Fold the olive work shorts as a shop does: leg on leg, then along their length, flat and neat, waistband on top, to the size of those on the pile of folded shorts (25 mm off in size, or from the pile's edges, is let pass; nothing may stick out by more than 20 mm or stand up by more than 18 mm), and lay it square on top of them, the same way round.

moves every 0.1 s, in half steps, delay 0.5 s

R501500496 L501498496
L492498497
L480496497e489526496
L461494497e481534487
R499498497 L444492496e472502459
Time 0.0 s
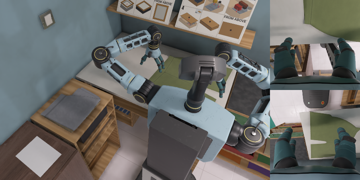C549 R588691416500600500416500554112t519434631i519566631m481566631r481434631e651671391 L521707478500600500584500446112t519566631i519434631m481434631r481566631e453664444

L425490496e467464428
L405486495
L393484493
L387484496
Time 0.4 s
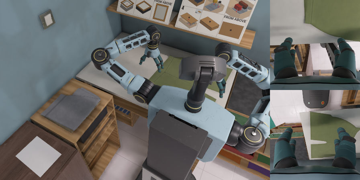C549 R588691416500600500416500554112t519434631i519566631m481566631r481434631e651671391 L518707478500600500584499446112t519566631i519434631m481434631r481566631e451668443

L387484498
L385484497
L385484497
L387484496
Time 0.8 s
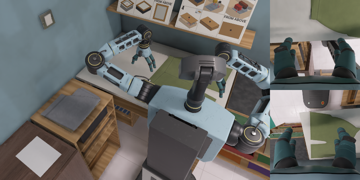C549 R588691416500600500416500554112t519434631i519566631m481566631r481434631e651671391 L503705478501600500584499446112t519566631i519434631m481434631r481566631e446661428

L387482496
L387482498
L387484498
L387484498
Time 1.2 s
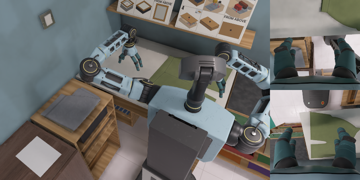C549 R588691416500600500416500554112t519434631i519566631m481566631r481434631e651671391 L482703478501600500584499446112t519566631i519434631m481434631r481566631e443658413

L387484498
L387482498
L387482498
L389482498
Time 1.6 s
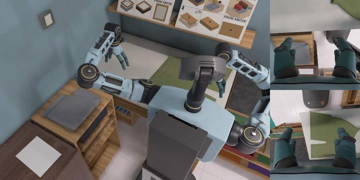C549 R588691416500600500416500554112t519434631i519566631m481566631r481434631e651671391 L460700478502600500584499446112t519566631i519434631m481434631r481566631e442659405

L398484497
L410486497
L429488497
L448490499
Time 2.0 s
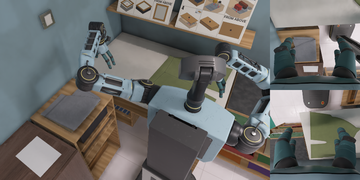C549 R588691416500600500416500554112t519434631i519566631m481566631r481434631e651671391 L439697478502600500584498446112t519566631i519434631m481434631r481566631e442659403

L466494499
hold
hold
hold
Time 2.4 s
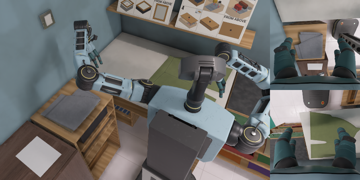C549 R588691416500600500416500554112t519434631i519566631m481566631r481434631e651671391 L425695477502600500584499446112t519566631i519434631m481434631r481566631e442659405

hold
hold
L501496496
hold
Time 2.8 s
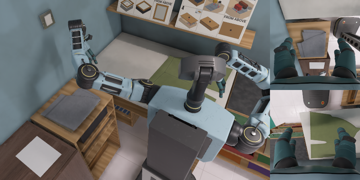C549 R588691416500600500416500554112t519434631i519566631m481566631r481434631e651671391 L421695478500600500584500446112t519566631i519434631m481434631r481566631e442659407

L502496494
hold
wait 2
L501498498
L503504503500498500500
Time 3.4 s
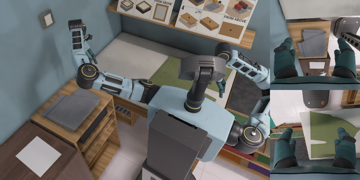C549 R588691416500600500416500554112t519434631i519566631m481566631r481434631e651671391 L421695478500600500584500446112t519566631i519434631m481434631r481566631e442659406

L511518516499490497500e496514518
L522538535497480495500e492528535
L538562555496468492500e490542554
L557582576492456491500e495552572
L581596593490448492500e502558587
L608604604487440494500e513566606
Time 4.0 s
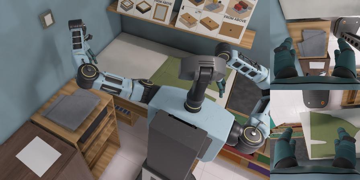C549 R588691416500600500416500554112t519434631i519566631m481566631r481434631e651671391 L421695478500600500585500447112t519566631i519434631m481434631r481566631e442660407

L638608612487434496500e527570615
L666608615485430499500e545572625
L692600613486428504500e564568629
L716588604489428509500e584562627
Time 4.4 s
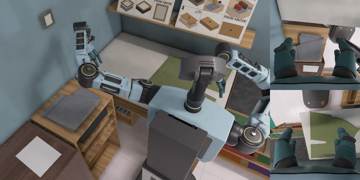C549 R588691416500600500416500554112t519434631i519566631m481566631r481434631e651671391 L429707489505600497594494466112t519566631i519434631m481434631r481566631e441668419

L732572589492430512500e599550620
L741554573497432514500e614538608
L741536554503434516500e621526593
L730520537508438515500e625516580
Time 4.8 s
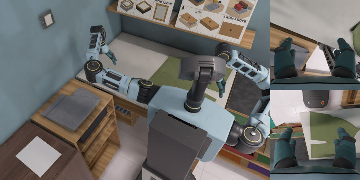C549 R588691416500600500416500554112t519434631i519566631m481566631r481434631e651671391 L453726509510599490599490507112t519566631i519434631m481434631r481566631e448680441

L712508521511446512500e617506560
L689498509513452511500
L661492499514460509500
L625490493513468506500
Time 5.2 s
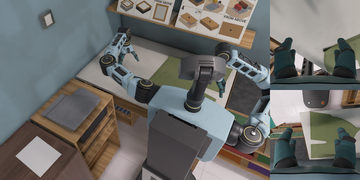C549 R588691416500600500416500554112t519434631i519566631m481566631r481434631e651671391 L493739526507599488588499548112t519566631i519434631m481434631r481566631e467688461

L587492491510478501500
L551494492506488500500
L523496495
hold
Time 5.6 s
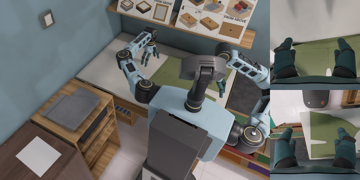C549 R588691416500600500416500554112t519434631i519566631m481566631r481434631e651671391 L533741530501600495565503576112t519566631i519434631m481434631r481566631e487689471

hold
hold
R506500502500496500500e503498497 L501500496t500499500i500501500m500501500r500499500
R508502507500492500500e507492492 L501502496
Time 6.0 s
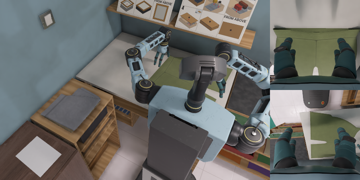C549 R588691416500600500416500554112t519434631i519566631m481566631r481434631e651671391 L544740530500600500557500582112t519566631i519434631m481434631r481566631e493689472

R515504513500488500500e510492489 L501504496t500496501i500507502m500507502r500493502
R517506518500484500500e510494489 L501504496t500497500i500503500m500503500r500497500
R523510527502478501500e511494487 L501506496t500496501i500507502m500507502r500493502
R525512532502474501500e511492485 L501508496t500498499i500501499m500501499r500499499
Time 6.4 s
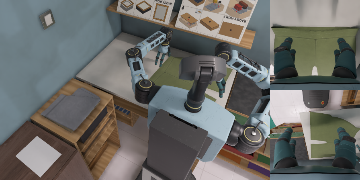C549 R588691417500600500415500553112t519434631i519566631m481566631r481434631e651671391 L545740530500600500557500582112t519565631i519434631m481434631r481566631e493689472

R532518538502468501500e511492485 L501510496t500496501i500506501m500506501r500494501
R535522541500466500500e511492485 L503512497t500498500i500501499m500501499r500499499
R536528544501464498500e511494487 L503512497t500495501i500507501m500507501r500493501
R538532544503464499500e508492488 L503512497t500498499i500501499m500501499r500499499
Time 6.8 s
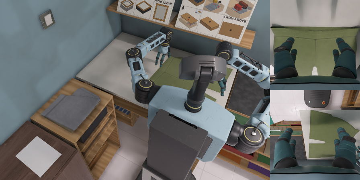C549 R591693420500600499411500545112t519434631i519566631m481566631r481434631e653669389 L545741530500600500557500582106t519562632i519439632m481439632r481561632e494689472

R536536544503462499500e509488486 L501512496t500497501i500505501m500505501r500495501
R536538544502462501500e508496490 L501514496t500490501i500516501m500516501r500484501
R536540544502462501500e504512499 L502514494t500499500i500502500m500502500r500498500
R535544546502462501500e503522505 L504514495t500493500i500510500m500510500r500490500
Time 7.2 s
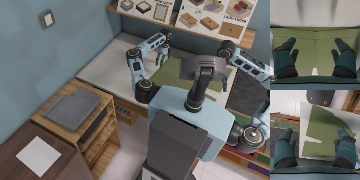C549 R596697428500600499404500526112t519434631i519566631m481566631r481434631e655668386 L545743530500600500557500582098t519558632i519443632m481443632r481557632e494690472

R535546546503462499500 L503512497t500503499i500496499m500496499r500504499
R535548546503462499500 L503512497t500495500i500508500m500508500r500492500
R536550544503464499500 L501512496t500500498i500496498m500496498r500504498
R534552543502464501500 L501512496t500497499i500504499m500504499r500496499
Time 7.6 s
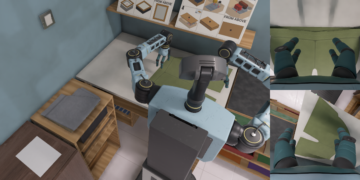C549 R603703436500600499400500503112t519434631i519566631m481566631r481434631e656667385 L545746529500600500557500582081t519551633i519453633m481453633r481547633e494691472

R534554543502464501500 L501512496i500497498m500497498r500503498
R534556543503462499500 L501514496t500495501i500506500m500506500r500494500
R534560543503462499500 L501514496t500498500i500499500m500499500r500501500
R534564543503462499500 L503512497t500496500i500506500m500506500r500494500
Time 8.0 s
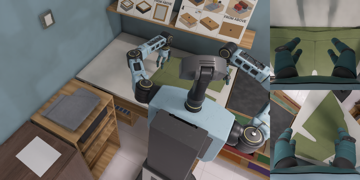C549 R609712445500600499402500480112t519434631i519566631m481566631r481434631e656672386 L546749529500600500557500582077t519549632i519456633m481456633r481544633e494692472

R535572541503462499500 L504512495t500498499i500500499m500500499r500500499
R535578541503462499500 L504512495t500497500i500507500m500507500r500493500
R532584542503464499500e483530520 L502512494t500498500i500500499m500500499r500500499
R532586542502464501500 L501512496t500495500i500507500m500507500r500493500
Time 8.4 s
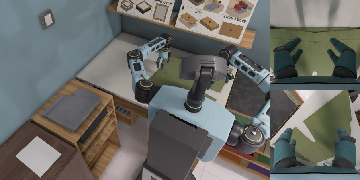C549 R615722453500600500409499458112t519434631i519566631m481566631r481434631e655677389 L546751529500600500557500582072t519545632i519457632m481457632r481543632e494693472

R529584539502466501500 L501512496t500497500i500499500m500499500r500501500
R526580534503468499500 L501510496t500497500i500506500m500506500r500494500
R523570527503474499500 L501508496t500499500i500499500m500499500r500501500
R518560523503478499500 L501506496i500501500m500501500r500499500
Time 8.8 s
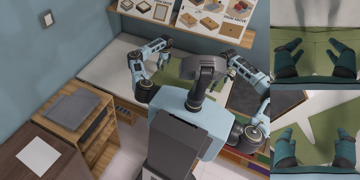C549 R622737463500600499423499436112t519434631i519566631m481566631r481434631e652683391 L547754529500600500557500582065t519542631i519460631m481460631r481540631e495694472

R515546518503484499500 L501504496t500499500i500498500m500498500r500502500
R509534511503488499500 L501504496i500499500m500499500r500501500
R504520506503492499500
hold
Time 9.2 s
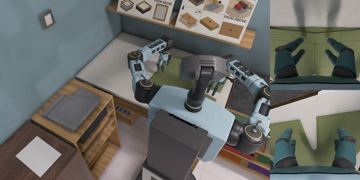C549 R626750468500600499435499424112t519434631i519566631m481566631r481434631e648689395 L547756529500600500557500582059t519539631i519464631m481464631r481537631e495694472

R501502498
hold
hold
hold
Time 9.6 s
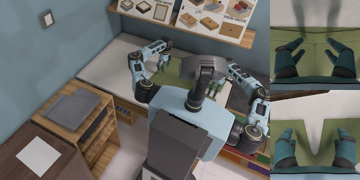C549 R628757471500600500442500418112t519434631i519566631m481566631r481434631e645693397 L547757529500600500557500582059t519538631i519462631m481462631r481538631e495695472

hold
R500498494
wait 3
R501502498 L501502498
R501508498 L501508498501502498500
R501516498 L501514496
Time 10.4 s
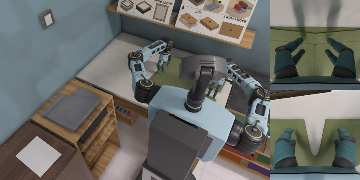C549 R628757471500600500443500418112t519434631i519566631m481566631r481434631e645693397 L547757529500600500557500582059t519538631i519462631m481462631r481538631e495695472

R501520496 L501518496
R501520496 L501520496
R501520496499500502500 L501520498
R501518498 L501518498
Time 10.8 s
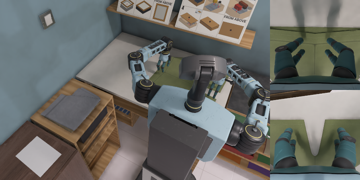C549 R628758471500600500443500418112t519434631i519566631m481566631r481434631e645693397 L547758529500600500557500582059t519538631i519462631m481462631r481538631e496695472

R501516498 L501514496
L499508496
hold
hold
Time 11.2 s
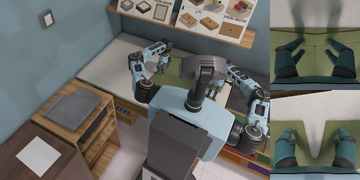C549 R629762471500600500443500418112t519434631i519566631m481566631r481434631e644695397 L547762529501600500558500582059t519538631i519462631m481462631r481538631e496697472

hold
R499500496 L501500498
R499504496 L501502498
R501508496 L501504496
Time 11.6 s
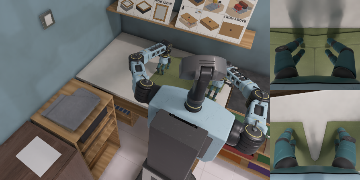C549 R629764472499600500443499418112t519434631i519566631m481566631r481434631e643696397 L547764529501600500558500582059t519538631i519462631m481462631r481538631e496697472

R501508498 L499504496
R501508498 L499504497
R499508497 L499504497
R499508496 L501506498
R501508496 L501506496
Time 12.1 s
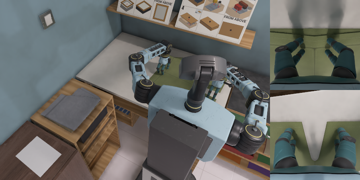C549 R629765471499600500443499418112t519434631i519566631m481566631r481434631e643697397 L547764529501600500558500582059t519538631i519462631m481462631r481538631e496698472

R501508496 L501506496
R501510496
hold
R501508498 Li500499500
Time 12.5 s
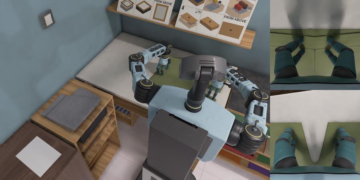C549 R628766472500600500443499418112t519434631i519566631m481566631r481434631e643697397 L547766529501600500558500582059t519538631i519462631m481462631r481538631e497698472

hold
hold
R501506496t500503500i500498500m500498500r500502500 Lm500499500
Rt500507502i500489503m500489503r500511503 L501506498
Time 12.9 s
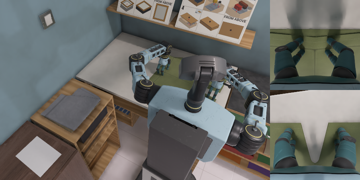C549 R628766471500600500443500418112t519433631i519566631m481566631r481434631e643698397 L547766529501600500558499582059t519538631i519463631m481462631r481538631e497698472

Rt500514504i500479505m500479505r500521505
Rt500518504i500473505m500474505r500527505 L501504498
Rt500517503i500474504m500474504r500526504 Li500499501
Rt500517502i500473501m500472501r500528501
R503512499t500515500i500474498m500473498r500527498
R503510499t500511499i500479497m500478497 L501506498m500499500
Rt500509497i500485495m500484495r500518495
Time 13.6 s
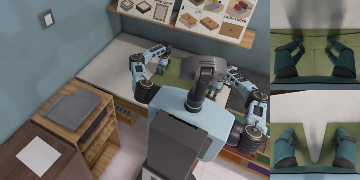C549 R628766471500600500443500418100t519441633i519558633m481558633r481442633e643697397 L547766529501600500558499582059t519538631i519462631m481462631r481538631e497698472

R501508496t500519493i500482491m500481491r500521491
Rt500516495i500488494m500487493r500515493 Li500498500
Rt500503498i500502499m500501498r500501498 L501504496
Rt500482503i500523504m500522504r500478504 Lt500501500
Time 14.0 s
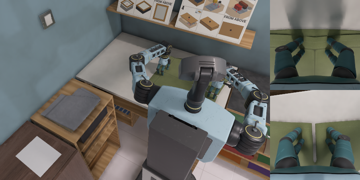C549 R628765471499600500443500418054t518461635i519531635m481532635r481466635e642697397 L547766529501600500558499582059t519538631i519462631m481462631r481538631e498698472

Rt500472502i500535503m500534503r500466503
Rt500474501i500533501m500530502r500468501
Rt500481498i500526498m500524499r500473498
Rt501488498i500518497m500517498r500481497
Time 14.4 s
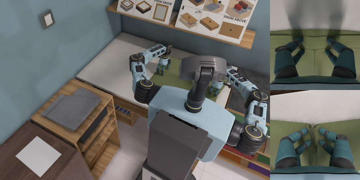C549 R629766471500600500443500418020t518478629i519514628m481515628r481485628e643698397 L547766529500600500558500582060t519538631i519462631m481462631r481538631e497698472

Ri500512498m500512498r500487498
R501502498t500504501i500497501m500500499r500501500 Lt500499500i500500501m500501500r500499500
R501504498t500512502i500481503m500484502r500518503 Lt500496500i500507500m500507500r500493500
R501506498t500522502i500465501m500467501r500534501 Lt500492499i500512499m500512499r500488499
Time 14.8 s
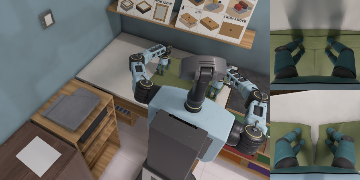C549 R628766471500600500443500418080t518450631i519547631m481546632r481454632e643698397 L547766529500600500558499582060t519538631i519462631m481462631r481538631e497698472

R501510496t500528499i500458496m500459496r500543496 Lt500491499i500514498m500513498r500487498
Rt500523497i500467494m500468494 L501506498m500509499r500491499
R501510498t500519496i500477494m500478494r500523494 Lt500495500i500507500
Rt500513498i500490497m500490497r500512497 Li500503500r500499500
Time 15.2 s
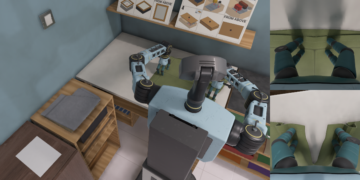C549 R629766471500600500443500418096t519445630i519557630m481556630r481443630e643698397 L547766529500600500558500582059t519537631i519462631m481462631r481537631e497698472

Rt500507500i500498501m500498501r500504500 Li500502501m500500501
Rt500502501i500502502m500502502r500500501 Li500501501r500501501
R501506496t500500502i500503503r500498502 Lm500499501
Ri500504502m500503502r500498502 Lr500501501
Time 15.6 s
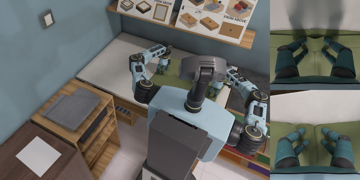C549 R629767471500600500443500418027t519473629i519517628m481517628r481482629e642698397 L547766529501600500558499582041t519530630i519473630m481474630r481525630e497698472

Rt500499502i500504502m500503502r500497502
Ri500504502m500503502 Li500500501m500498500r500501500
Rt500492502i500510503m500509502r500491502 Lt500501500i500498500m500497500r500503500
Rt500481502i500522503m500521503r500479503 Lt500504500i500494500m500493500r500506500
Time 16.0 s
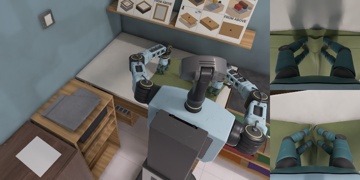C549 R629767472500600500443500418015t519482629i519513629m481515629r481486629e642698397 L547766529501600500558499582038t519528630i519474630m481475631r481525631e497698472

R501508496t500474501i500529501m500528501r500472501 Lt500506501i500492501m500492501r500508501
Rt500476500i500527500m500526500r500474500 Lt500506501i500492501m500492501r500508501
R501510498t500482499i500523499m500522499r500478499 Lt500505501i500492501m500493501r500507500
R501508498t500489499i500517499m500517499r500483499 Lt500504500i500493501m500494500
Rt500493499i500512499m500512499r500488499 Li500494501m500495500r500504500
Rt500502500i500499500m500501500r500499500 Lt500501500i500499501m500499500r500501500
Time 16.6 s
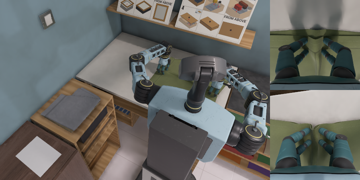C549 R629766471500600500443500418045t519467632i519528631m481529631r481471631e642698397 L547766529501600500558499582043t519531631i519471630m481471631r481529631e497698472

Rt500506501i500494501m500494501r500505501 Lt500495499i500506499m500508499r500493499
Rt500507501i500493501r500507501 Lt500490499i500514498m500515498r500485498
Rt500507501i500493501m500494501 Lt500486498i500520496m500521496r500479496
Ri500494500m500494500r500506500 Lt500488498
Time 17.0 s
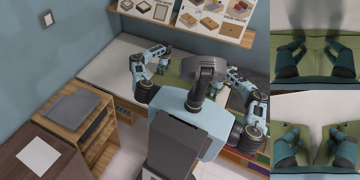C549 R629766471500600500443500418083t519450631i519549630m481549631r481451631e642698397 L548766529501600500558499582052t519535631i519467631m481466631r481535631e497698472

R501508498t500505500i500494500r500505500 Lt500492499i500510498m500509498r500492498
Rt500499500i500494500m500501500r500499500 Li500503501m500502501r500498501
Rt500504500i500494500m500494500r500506500 L499504497t500499501i500499502m500498502r500501502
R499506496t500513500i500480499m500479499r500521499 Li500498502m500497502r500502502
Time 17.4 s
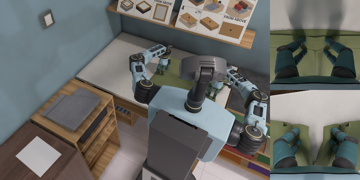C549 R629766471500600500443500418078t519454631i519547631m481547631r481453631e642698397 L547766529500600500558500582040t518529630i519473630m481474630r481527630e497699472

Rt500523497i500468494m500466494r500534494 L501506498t500500501r500503501
R501508496t500527495i500463490m500463490r500538490 Lt500500501i500497501
Rt500521495i500474492m500474492r500526492 Lt500502501i500495501m500495501r500504501
Rt500511498i500490498m500490498r500510498 Lt500506501i500491502m500491501r500508501
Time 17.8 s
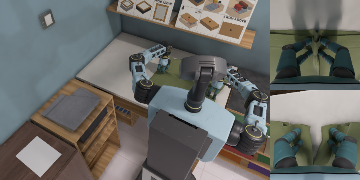C549 R629766472500600500443500418071t519456631i519543631m481545631r481455631e642698397 L547766529501600500558499582019t518520629i519485628m481485628r481516629e497699472

Rt500504502i500501504m500500503r500499503 Lt500509501i500488502m500488501r500510501
R499504497t500500502i500506505m500502503r500497503 L499506496t500509501i500488502m500489501r500510501
R501508498t500499502i500506504m500504503r500496503 Lt500507501i500488502m500490501r500509501
Rt500499502r500496503 L499506497t500506501i500489502m500492501r500507501
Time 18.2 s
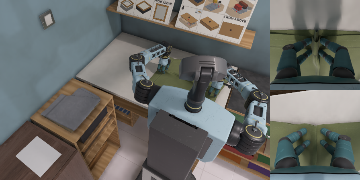C549 R629767471500600500443500418014t519480628i519511625m481511625r481489625e642698397 L548766529501600501558499582020t518520630i519484629m481484629r481518630e497699472

R499508497t500498502i500505502m500504502r500495503 L499506497i500490502m500493501
Rt500497502i500505502m500505502 Lt500501500i500497501m500498501r500501500
R499508497t500493502i500509503m500508503r500491503 Lt500494499i500507499m500508499r500492499
R501508498t500486502i500516503m500516503r500483503 Lt500488498i500517496m500518496r500482496
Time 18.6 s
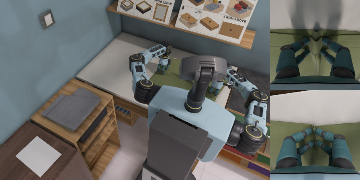C549 R629767471500600500443500418006t519486628i519509627m481510627r481491627e642698397 L548766529501600501558499582034t518527630i519477630m481474630r481526630e497698472

R501508498t500482502i500520503m500520503r500479503 L501506498t500483495i500525492m500526492r500475492
Rt500484502i500519502m500519502r500480502 Lt500487497i500518495m500518495r500482495
Rt500487501i500517501m500517501r500483501 Lt500494500i500508499m500507499r500493499
R501508496t500490500i500514500m500514500r500486500 L501502498t500499502i500499502m500499502r500501502
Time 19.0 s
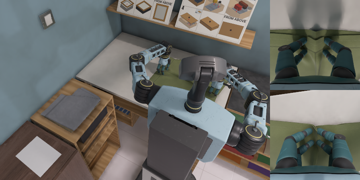C549 R629767471500600500443500418009t519486629i519512628m481512628r481489628e642698397 L547766529501600500558499582042t518530631i519472631m481470631r481530631e497698472

Ri500511500m500511500r500489500 L501504498t500501502i500497503m500498502r500503502
Ri500508500m500508500 Lm500497502r500503502
Rt500503500i500496500m500496500r500503500 Li500497502m500497502r500503502
R501506498t500510500i500484499m500484499r500515499 Lt500502502i500497502m500497502r500503502
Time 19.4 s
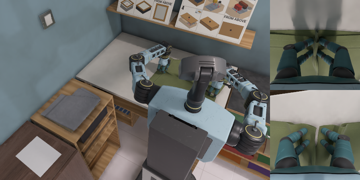C549 R628766472500600500443500418041t519470631i519527630m481527631r481472630e642698397 L547767529501600500558499582006t518515627i519492626m481490626r481510626e497699472

Rt500518497i500473495m500473495r500526495 Li500496502m500497502r500503502
Rt500523495i500466490m500467490r500533490 Lm500497501
R501508498i500476492m500476492r500523492 Lt500505501i500494502m500495501r500505501
Rt500509499i500491498m500490498r500509498 Lt500508501i500489502m500491501r500509501
